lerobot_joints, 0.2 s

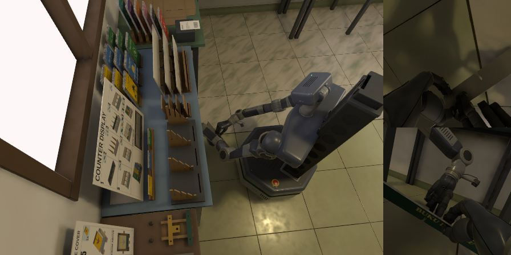R joints 23 27 -76 39 -39 42 74, 452 55 99, -1 63 -78, 55 65 52, 0, tips 15 41 124, 23 55 125, 7 55 125, -10 41 58, -21 40 53. L joints 15 41 -56 37 56 -87 82, 434 88 105, -49 -72 -49, 1 -57 82, 30, tips 16 -22 124, 23 -63 124, 6 -72 126, -10 -43 56, -22 -42 51. Torso joints 19. Base. Camera 66 843 1750, 32 -37 -87, -78 -63 -1
{"right_j1.pos": 23.4, "right_j2.pos": 26.9, "right_j3.pos": -75.6, "right_j4.pos": 39.1, "right_j5.pos": -39.0, "right_j6.pos": 42.4, "right_j7.pos": 73.5, "right_grip.pos": 0, "right_thumb_x.pos": 14.9, "right_thumb_y.pos": 41.1, "right_thumb_z.pos": 124.1, "right_index_x.pos": 22.8, "right_index_y.pos": 54.6, "right_index_z.pos": 124.9, "right_middle_x.pos": 7.2, "right_middle_y.pos": 54.9, "right_middle_z.pos": 124.8, "right_ring_x.pos": -9.6, "right_ring_y.pos": 40.7, "right_ring_z.pos": 58.3, "right_little_x.pos": -21.5, "right_little_y.pos": 40.5, "right_little_z.pos": 53.3, "left_j1.pos": 15.4, "left_j2.pos": 40.6, "left_j3.pos": -55.5, "left_j4.pos": 37.5, "left_j5.pos": 55.6, "left_j6.pos": -87.2, "left_j7.pos": 81.8, "left_grip.pos": 32, "left_thumb_x.pos": 15.9, "left_thumb_y.pos": -22.0, "left_thumb_z.pos": 123.7, "left_index_x.pos": 23.1, "left_index_y.pos": -62.9, "left_index_z.pos": 124.2, "left_middle_x.pos": 5.7, "left_middle_y.pos": -72.1, "left_middle_z.pos": 125.7, "left_ring_x.pos": -10.0, "left_ring_y.pos": -42.7, "left_ring_z.pos": 56.0, "left_little_x.pos": -21.9, "left_little_y.pos": -41.7, "left_little_z.pos": 50.8, "t1.pos": 18.6, "forward.pos": 0.0, "left.pos": 0.0, "turn_left.pos": 0.0}

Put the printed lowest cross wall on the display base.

{"right_j1.pos": 23.4, "right_j2.pos": 27.1, "right_j3.pos": -75.7, "right_j4.pos": 39.2, "right_j5.pos": -39.0, "right_j6.pos": 42.3, "right_j7.pos": 73.8, "right_grip.pos": 0, "right_thumb_x.pos": 17.9, "right_thumb_y.pos": 62.6, "right_thumb_z.pos": 114.7, "right_index_x.pos": 21.1, "right_index_y.pos": 45.2, "right_index_z.pos": 120.9, "right_middle_x.pos": 6.0, "right_middle_y.pos": 45.4, "right_middle_z.pos": 120.1, "right_ring_x.pos": -9.6, "right_ring_y.pos": 41.2, "right_ring_z.pos": 57.2, "right_little_x.pos": -21.3, "right_little_y.pos": 40.8, "right_little_z.pos": 52.7, "left_j1.pos": 15.4, "left_j2.pos": 40.6, "left_j3.pos": -55.5, "left_j4.pos": 37.5, "left_j5.pos": 55.6, "left_j6.pos": -87.2, "left_j7.pos": 81.8, "left_grip.pos": 16, "left_thumb_x.pos": 16.3, "left_thumb_y.pos": -31.0, "left_thumb_z.pos": 122.1, "left_index_x.pos": 23.1, "left_index_y.pos": -63.6, "left_index_z.pos": 123.7, "left_middle_x.pos": 5.6, "left_middle_y.pos": -63.4, "left_middle_z.pos": 122.7, "left_ring_x.pos": -10.2, "left_ring_y.pos": -43.0, "left_ring_z.pos": 56.4, "left_little_x.pos": -21.6, "left_little_y.pos": -41.7, "left_little_z.pos": 50.8, "t1.pos": 18.7, "forward.pos": 0.0, "left.pos": 0.0, "turn_left.pos": 0.0}
